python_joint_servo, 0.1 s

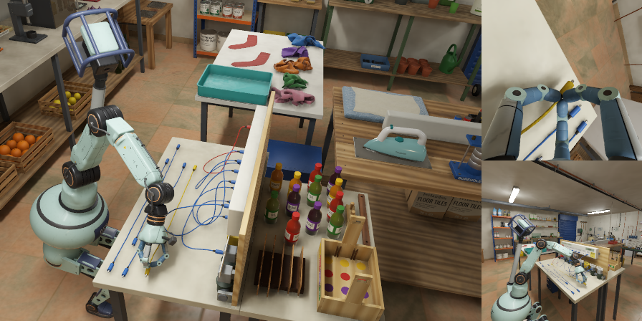R joints 34 12 93 -28 48 134, 425 -398 44, 0 -56 -83, -86 -42 28, 6, tips 0 -11 132, 10 5 131, -9 6 132. Torso joints 30. Base. Camera 792 -1214 1165, -9 79 -60, 98 17 8
arm.servo_j([0.599, 0.209, 1.629, -0.489, 0.831, 2.332])
arm.gripper.move(0.006)
arm.move_thumb(0.000, -0.011, 0.132)
arm.move_index(0.010, 0.005, 0.131)
arm.move_middle(-0.009, 0.006, 0.132)
torso.move(0.030)
base.move(0.000, 0.000, 0.000)

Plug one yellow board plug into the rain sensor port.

arm.servo_j([0.601, 0.202, 1.613, -0.479, 0.850, 2.315])
arm.gripper.move(0.000)
arm.move_thumb(0.000, -0.005, 0.129)
arm.move_index(0.004, 0.002, 0.128)
arm.move_middle(-0.001, 0.001, 0.127)
